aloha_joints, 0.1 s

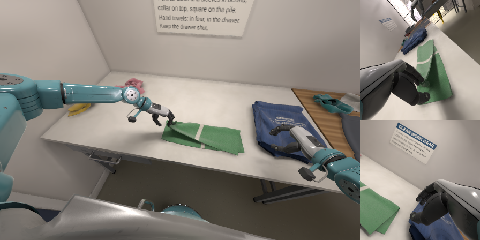R joints -17 49 13 137 33 -46 36, 430 -301 992, 41 25 -88, 91 -1 42, 32, tips 15 23 124, 21 71 125, 4 71 125. L joints 91 47 -112 92 118 -30 -47, 497 159 906, 3 -8 -100, -33 94 -9, 32, tips 15 -23 124, 21 -71 126, 4 -70 125. Torso joints 341. Base. Head 10 50. Camera 132 13 1393, 63 11 -77, 18 -98 0
[1.588, 0.820, -1.951, 1.614, 2.058, -0.516, -0.822, 0.34, 0.015, -0.023, 0.124, 0.021, -0.071, 0.126, 0.004, -0.070, 0.125, -0.294, 0.851, 0.219, 2.393, 0.573, -0.808, 0.635, 0.34, 0.015, 0.023, 0.124, 0.021, 0.071, 0.125, 0.004, 0.071, 0.125, 0.341, 0.000, 0.000, 0.000, 0.176, 0.873]

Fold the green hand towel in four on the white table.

[1.587, 0.810, -1.942, 1.597, 2.064, -0.525, -0.825, 0.33, 0.015, -0.023, 0.124, 0.020, -0.069, 0.125, 0.005, -0.072, 0.125, -0.294, 0.850, 0.218, 2.393, 0.572, -0.807, 0.635, 0.33, 0.015, 0.023, 0.124, 0.021, 0.070, 0.125, 0.004, 0.070, 0.125, 0.341, 0.000, 0.000, 0.000, 0.175, 0.873]
